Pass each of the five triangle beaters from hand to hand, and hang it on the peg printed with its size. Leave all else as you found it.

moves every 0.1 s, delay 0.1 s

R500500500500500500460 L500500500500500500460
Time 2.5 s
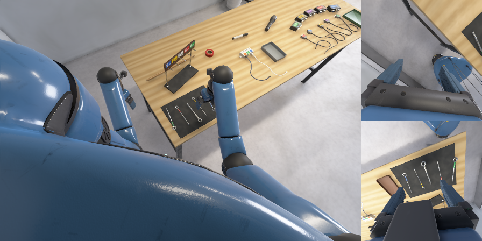C566 R535673349493599509408497461094e551640269 L429685357498600507589506455094e455651280

R499500501500500500460 L502500501501502500460
R497501503501499501460 L504499503502504499460
R494502506503498501500 L508499507504507499460
R491504510504497501500 L512499511507512498460
R487506514506495502460 L515498512508515498468
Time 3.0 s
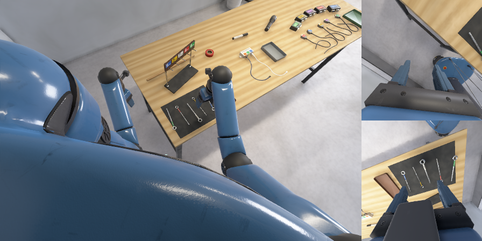C566 R533674352491599512409497459071e551640269 L432685359500599512585507448054e456651280

R484506518508494503462 L517497512509515498500
R482506519508494504500 L518497513510515497500
R481506519508494504500 L518496513510516498500
R482506518508495503500 L519495512511516498500
R484504515507496503500 L519494512511515498500
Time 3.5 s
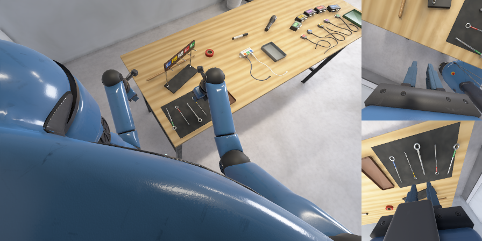C566 R524678361484596524414498449026e549638270 L441683366509595528566515427026e457652277

R487503511506496502500 L519493511511515499500
R490502509505497502500 L520492511512515499500
R494501506 L521490511512514499500
R497500503502499501500 L521489510512514499500
R498500501 L521489509512514499500
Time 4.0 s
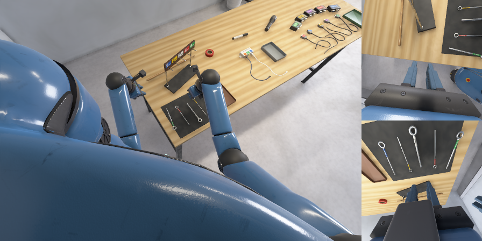C566 R518679367479593531417499445026e548638272 L453679373521587544544532416026e458652273

L521488509513513500500
L520487508514513500500
L520486507514513500500
L521484506514512500500
L521483506514512500500
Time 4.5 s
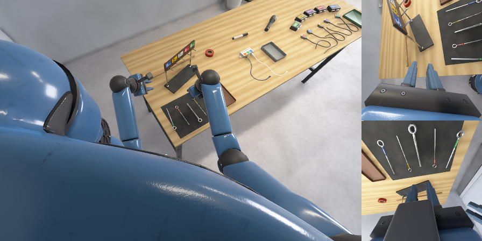C566 R518679367479593531417500444026e547638271 L464672377534574558523553418026e460652269

L520482505515511500500
L520481505515510500500
L520480504516510500500
L519479502516510501500
L517480501515508501500
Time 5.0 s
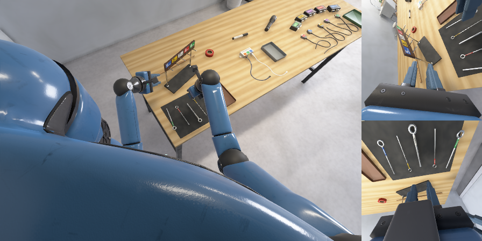C566 R518679367479593531417500444026e547638271 L475662380546556568507575434026e460652265

L515481501514507500500
L511485500511505500500
L506490500507503500500
L503495500
L501498500501501500500
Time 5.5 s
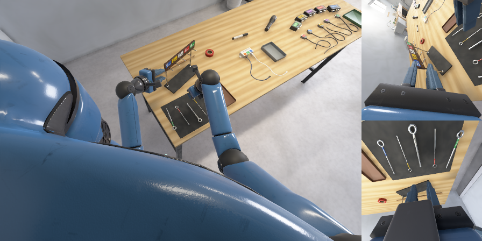C566 R518679367479593531417500444026e547638271 L481654380553543574500586450026e461652262

hold
hold
R500501500 L500501500
R500505500e500505499 L500505500e500505499
R500512500e500513499 L500512500e500513499
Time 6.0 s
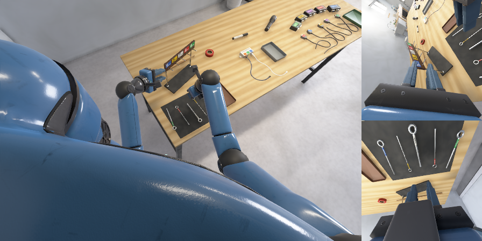C566 R518679367479593531417500444026e548638271 L481654380553543573500587450026e461652262

R500520500e500520499 L500519500e500519499
R500525500e500522499 L500525500e500521498
R500525500e500522499 L500525500e500521498
R500522500e500521499 L500522500e500521499
R500519500e500521499 L500520500e500520499
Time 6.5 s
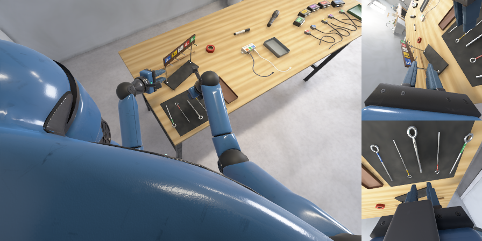C566 R518681367479593531417499444026e548637271 L481655380553543573500587450026e461651261

R500519499e500520499 L500519500e500520499
R500518499e500520499 L500518500e500520499
R500516500e500520500 L500516500e500520500
R500509500e500516501 L500509500e500516501
hold
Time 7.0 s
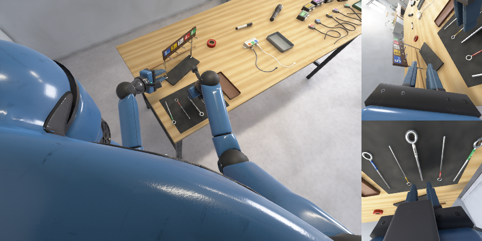C566 R518680367479593531417499444026e548637271 L481654380553543573500587450026e461651261

hold
R500500500
hold
hold
R500506500
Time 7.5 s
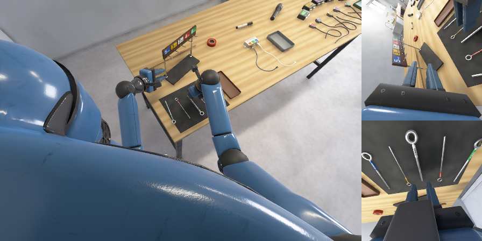C566 R518679367479593531417500444026e547638271 L482654381553543573500587450026e461652262

R500513500
R500518500
R500519500501501499500
R500518500
R499515500
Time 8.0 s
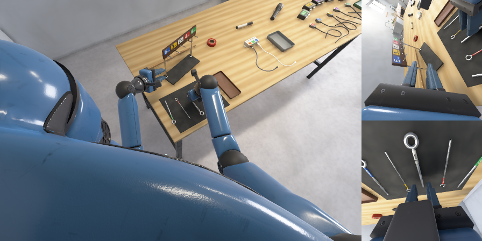C566 R518687367480593532416501445026e547638270 L481654381553543573500587450026e461652262

R499513500
R500512500
R500508500
R500505500
hold
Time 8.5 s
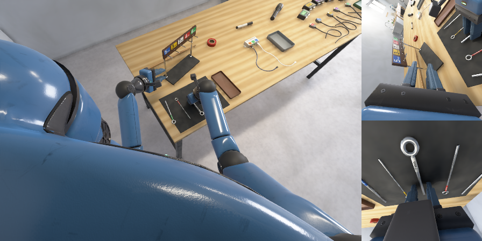C566 R518693367480593532416501445026e547639270 L481654381553543573500587450026e461652262

hold
hold
R500503500500500500474
hold
hold
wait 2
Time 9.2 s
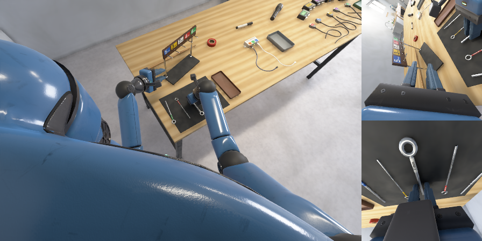C566 R518693367479592532416500445009e548639271 L482653381553542573500587450026e461652262

L500501501
R501498500 L502500500501500500500
R501491500 L504499499501501500500
R499479502499500502500 L508499498503504500500
R496468503497500506500 L513498498505506500500
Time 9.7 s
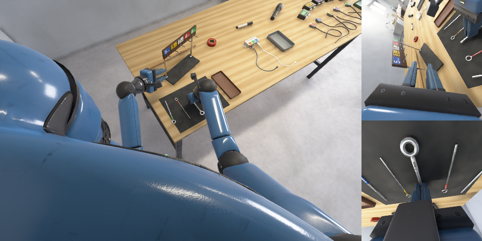C566 R518691367479592532416500445006e547639270 L483653380554541573499587451026e461652261

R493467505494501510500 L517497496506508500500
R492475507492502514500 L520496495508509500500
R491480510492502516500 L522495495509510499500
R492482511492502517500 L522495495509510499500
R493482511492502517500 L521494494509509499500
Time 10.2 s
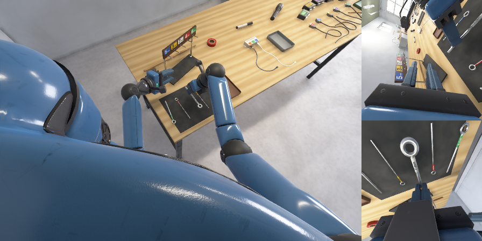C566 R514676371459588522418474449006e549633278 L493651378566531569492593465026e460652260

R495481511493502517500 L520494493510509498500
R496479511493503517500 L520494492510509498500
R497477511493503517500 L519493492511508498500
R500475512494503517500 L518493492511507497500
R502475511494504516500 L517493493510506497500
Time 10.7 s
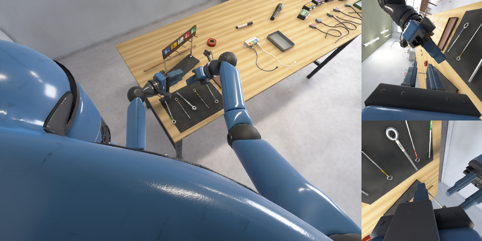C566 R511665377433573513429442459000e554624289 L504648374577516562491599485026e460652260

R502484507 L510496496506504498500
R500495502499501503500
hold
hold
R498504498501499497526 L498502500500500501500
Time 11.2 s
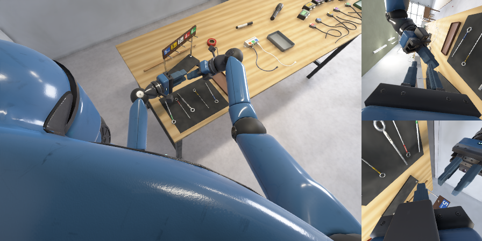C566 R512659380425565512436432464000e557620293 L508647373580510559493600493026e460652259

R496510497502498494500 L496505500500500502500
R492517494504498490500 L491509500499500504500
R490521492505497486500 L486514499498500506500
R490523491506496483500 L482518498498500508500
R491521492507496483500 L479521498498500509500
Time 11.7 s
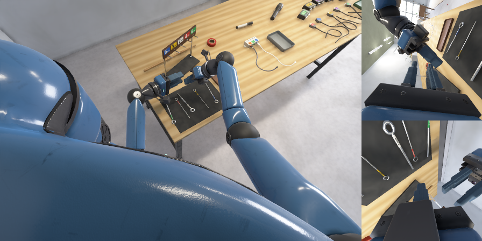C566 R508668377437577514427447457000e553623290 L503652373579517559486599491026e460652259

R493519492508496483500 L480521497498500508500
R495517493509495483500 L482519497497500507500
R495514494509495484500 L485515497497500506500
R496511494508496485500 L488511497498500505500
R497508494508497486500 L492508498499500504500
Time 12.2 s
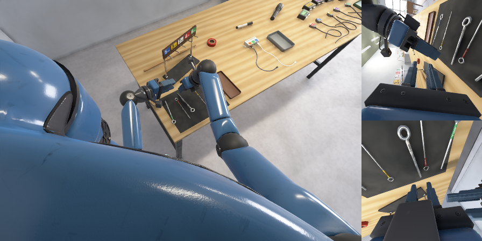C566 R505677373462590523419480444026e545629282 L493662371576530557473595487026e461652259

R498506495508497488500 L495505499499500502500
R499503497505498492500 L498502499
R499501499503499495500 L499501499
hold
R500501499
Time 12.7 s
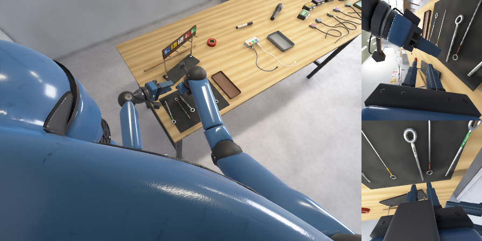C566 R504679371476592531420500440026e541633277 L491664371576532557470594486026e462652259

hold
hold
hold
R500506499500499499500 L500501500
R500512499500498499500 L500503501499500500500
R499518499
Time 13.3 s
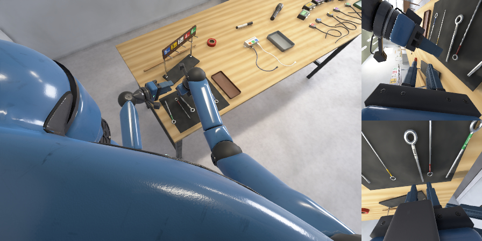C566 R504682371477592531421500439026e541633277 L491665371576532557470594486026e462652259

R500521499500499500500
R500521499 L500500499
R500518500
R500513500
R500509499
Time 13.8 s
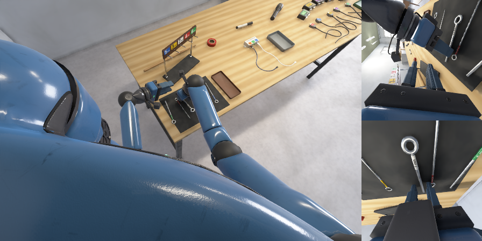C566 R504692371476592530421500438026e541633277 L491665371576533557470594485026e461652259

R500505499
hold
hold
R500502500500500500474
hold
hold
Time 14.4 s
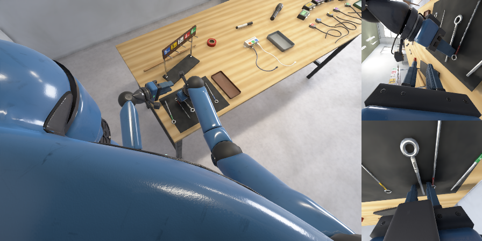C566 R504693371476592531421500438026e541633277 L491665371576533557470594485026e461652259

hold
L500500501
hold
hold
R500497500 L501500500
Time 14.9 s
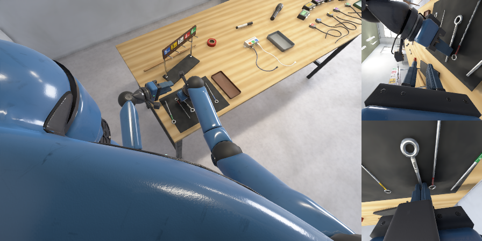C566 R504693371476592531421500438006e541633277 L491665371576533557470594485026e461652259

R501489500 L503500500501500499500
R505477502499501502500 L508499500501501497500
R512471504497503504500 L513499499501502496500
R521478508495506508500 L519498498501501493500
R528488512494509512500 L523498498501500491500
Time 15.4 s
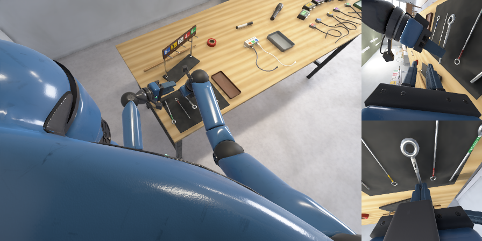C566 R507684372473592529419495441006e543633277 L495665371578528556475596487026e461652259

R527496511493509513500 L526499497501500490500
R522498510493508514500 L528501496500501489500
R515499507493507514500 L528503496501502490500
R510497506493507514500 L527505496503503493500
R507497505493507514500 L524506496504504495500
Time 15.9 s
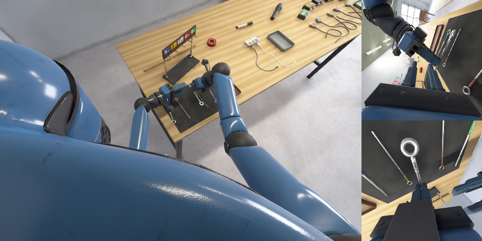C566 R519682377454586522416466457006e552629284 L510665369583512555493599489026e460652257

R505495505493507514500 L520506496504503496500
R503494504493507514500 L515505497503502497500
R501491504493506515500 L511504498
R500490504493506515500 L507502498500501499500
R500488505493506514500 L504501498500500499500
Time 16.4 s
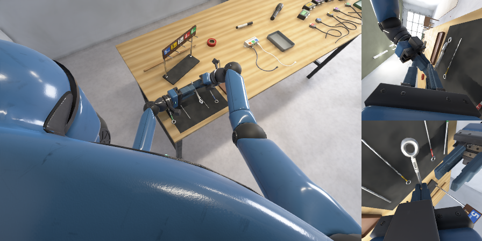C566 R521679380434573518425439474006e558624290 L519668368585505552498600494026e459652259

R501486505493506514500
R503485505494507514500
R505485505495506513500
R505487505496505511500
R505490504497504507500
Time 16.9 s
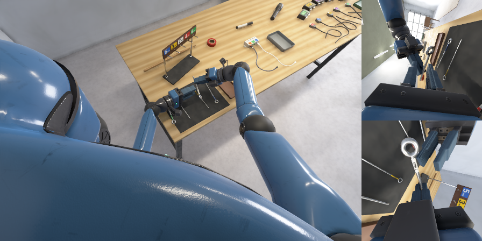C566 R522671383420556519441420490006e563618294 L520668367585504552498600494026e459652259

R504494503498502504500
R502497501499501502500
hold
hold
hold
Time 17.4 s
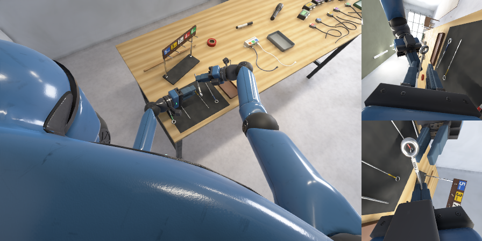C566 R524669384417552521446416494006e565616295 L520668367585504552498600494026e459652259

L506500503
L512500507
L516500510
L517500510
L513500508
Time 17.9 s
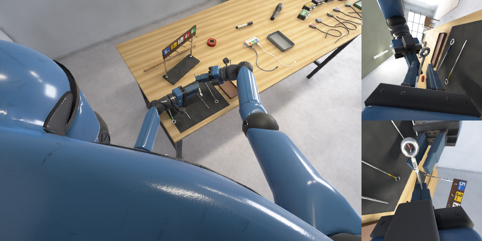C566 R524669384417552521445416494006e565616295 L525668371585504552499600495026e459652263

L508500505
hold
hold
R500499500 L500500499
hold
L500500500500501500474
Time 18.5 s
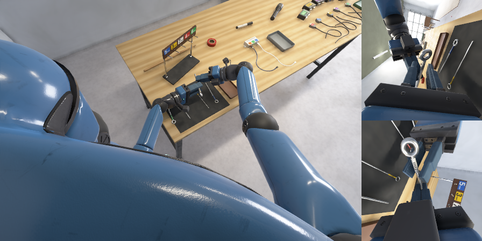C566 R524669384417552521445416494006e565616295 L529669373585504552499600494026e459652266

hold
hold
hold
hold
hold
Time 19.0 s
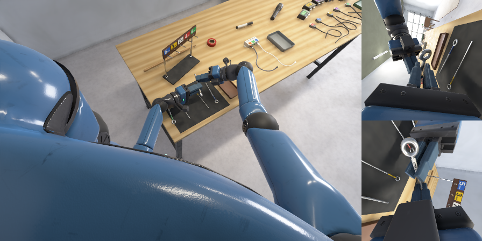C566 R524669384417552521445416494006e565616295 L529669373586504551499600494007e460652266

hold
hold
R500500500500500500521
hold
hold
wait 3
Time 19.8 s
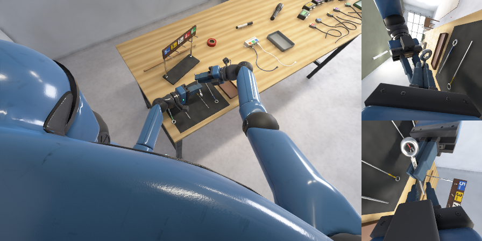C566 R524669384417552521445416494027e565616296 L529669373586504551498600494005e460652266

R503498499
R508495497
R515491496503498499500
R523488495507495497500 L500499500500499499500
R526488497510493495500 L500497504499498498500
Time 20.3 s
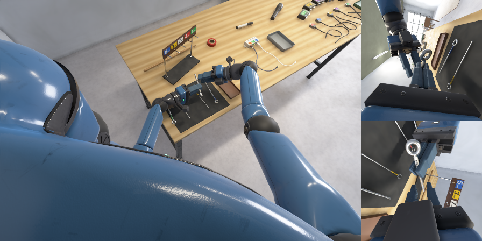C566 R529666383418553521445417490027e567618294 L529669373586504551499600494005e460652266

R524492499512491494500 L500495510498496497500
R519494501514490494500 L500493518496493494500
R516497501514490493500 L499491523493490492500
R513497501514489493500 L499489525491489490500
R511498501513489493500 L499490524491489489500
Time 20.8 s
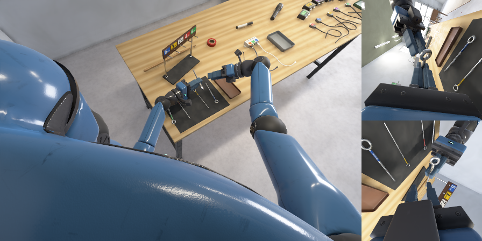C566 R540663383421557520440430461027e571618293 L528665381579500561510599486005e460652269

R510499500513489493500 L499492523490489489500
R509500500513488493500 L499493521490489489500
R508500500512488493500 L499493520491490488500
R507500499512488493500 L499494519491490488500
R506501499512487492500 L498496518490490488500
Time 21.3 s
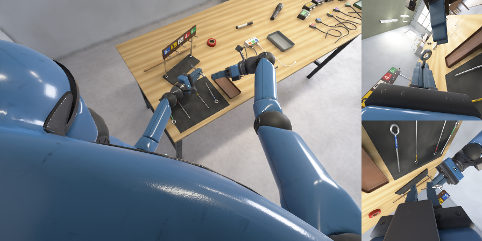C566 R545663383424563518444451433027e573614295 L528661394565496576536590474005e462652274

R505501499512487492500 L498496517490490488500
R505500498511487493500 L498496516491490488500
R504501497510486493500 L499497515491490488500
R504501498510486493500 L498497514491490488500
R503501498510486493500 L498498513491490488500
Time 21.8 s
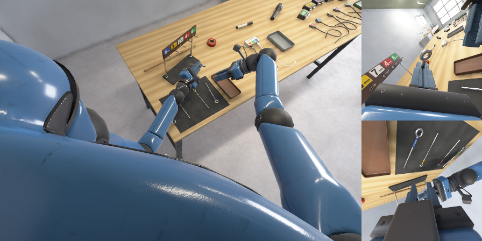C566 R548663383429569513460475412027e574612297 L527659403548498588561573468005e465651279

R503501497510486493500 L497498513492490488500
R502501497510485493500 L498499512492490488500
R502502496509485493500 L497499510492489488500
R503502497508485493500 L497499509492489488500
R503501497508485493500 L497500508492489488500
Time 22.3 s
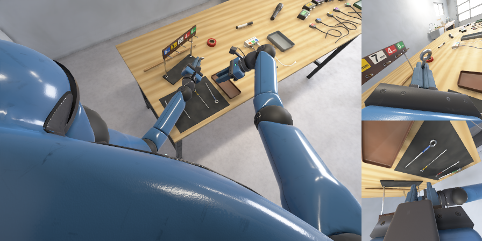C566 R550664381436576508485497401027e573611298 L525659410530503595582551473005e469650284

R502500496508485493500 L497499507493489488500
R501501496508484493500 L496499506493488488500
R502501496508484493500 L496499505493488488500
R502501496507484493500 L496499504493488489500
R503501496507484494500 L496500502493487490500
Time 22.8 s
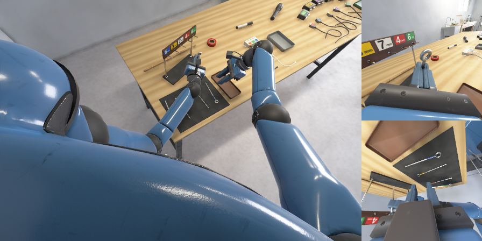C566 R551665379445583502515512402027e571610299 L523659413510512599595527487005e473649288

R503500497507484494500 L495499501493487490500
R504500496506484494500 L494499500493487490500
R504499496506483494500 L494497500493486490500
R505498497506483494500 L492498499493486491500
R505498497505484494500 L490498500493487492500
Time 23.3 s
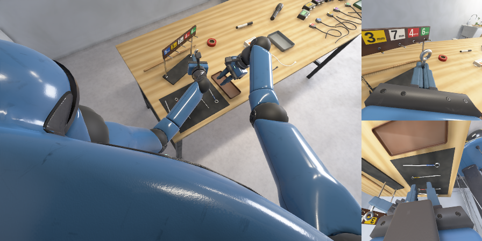C566 R553665377455589497547521414027e569609300 L520658414489525596599507510005e478647293

R506497497504486495500 L487498503494488493500
R505497498503489497500 L486498506496492495500
R503498499502493498500 L489499507498496498500
R502499499501497499500 L493499506
L496500503
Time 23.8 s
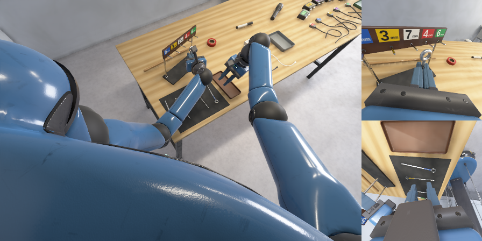C566 R555664376462592494565522427027e568608300 L514658416477534591597500525005e481645297

R500500500500499500500
R500500500
L500499500
hold
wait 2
L497502503
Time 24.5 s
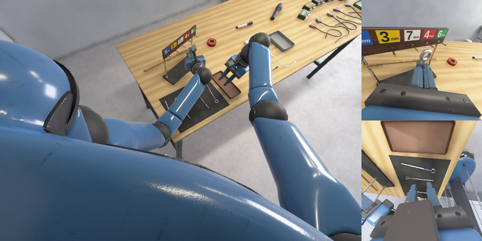C566 R556664376462592494566522428027e568608301 L513658417477534591597500525005e481644298

L494504506
L492506508499500500500
L491506509
L491504509
L492503508
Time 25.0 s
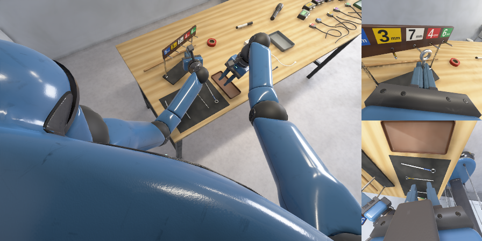C566 R556664376462592494566522428027e568608301 L510661420477535591597500525005e480644300

L492501507
L492501506
L493501506
L493501506
L495502504
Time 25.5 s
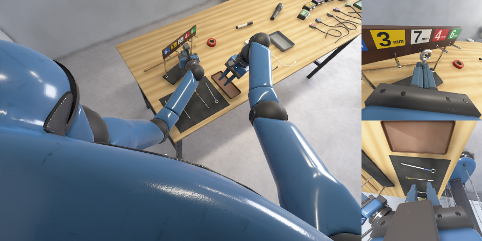C566 R556664376462592494566522428027e568608301 L506662424477535591597500525005e479643302

L498503502
L499502500
hold
hold
hold
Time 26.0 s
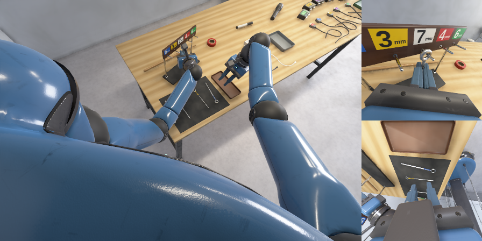C566 R556664376462592494566522428027e568608301 L504663426477535591597500525005e479643302

L500500500500500500521
hold
hold
hold
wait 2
R500500500501500500500 L501499496
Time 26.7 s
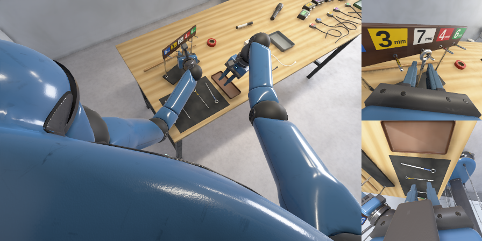C566 R556664376462592494566522428027e568608301 L504663426477535591597500525026e479643302

R499501501502499499500 L503499489
R498502501503496499500 L505500480
R497504502504494499500 L507499471
R497505503506493498500 L506495472503503501500
R496506504507491498500 L503489481507507504500
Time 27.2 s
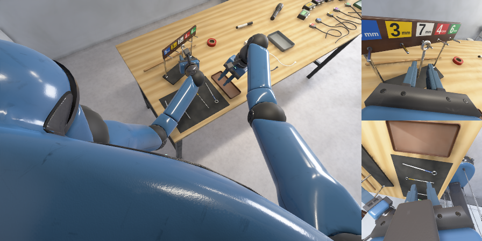C566 R555666377464593496571525434027e567609300 L507663416478534591597500524026e478646296

R495507504508490497500 L500485490510510507500
R495508505508490497500 L500483497511512508500
R496507505508490497500 L500483500511512508500
R496507504508490497500 L500484500511512508500
R496507504507490497500 L502485498511512509500
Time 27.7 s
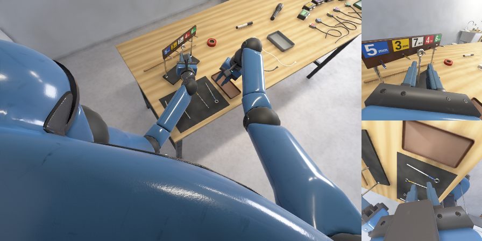C566 R553670380469595504583530453027e565613298 L507654412494515599599511505026e471650286

R496505505507490497500 L502486496510512510500
R496505504508490496500 L503487495510512510500
R496506504508490496500 L503488494510512509500
R496505504507490496500 L505490492509512510500
R496505504507490496500 L505492491509512510500
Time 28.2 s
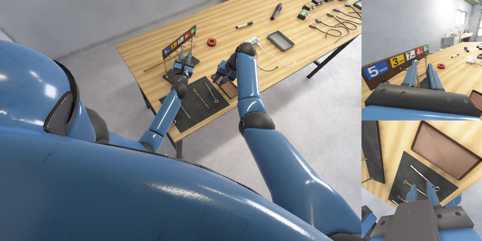C566 R550673382473596512592529474027e562616296 L509648410516497599594530486026e466651280

R496505503507489496500 L506493489509512510500
R496504504507489496500 L506495486508512511500
R496504504507490496500 L506497484508512511500
R495505503507490496500 L507498483508512511500
R495504503506490496500 L507499482507512510500
